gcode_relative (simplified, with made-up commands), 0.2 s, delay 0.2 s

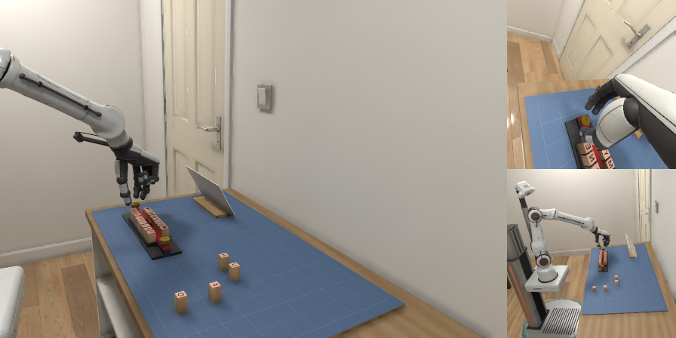R 491 313 79, 0 -1 -100, 65 76 -1, 42, tips 21 35 176, 34 98 178, 9 98 178, -14 57 94, -30 55 85. Base. Camera 344 -891 489, 41 87 -26, 91 -42 3

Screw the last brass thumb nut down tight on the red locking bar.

G91 G1 X0.5 Y-0.3 Z0.4 A0.0 B0.1 C11.5 S42.3
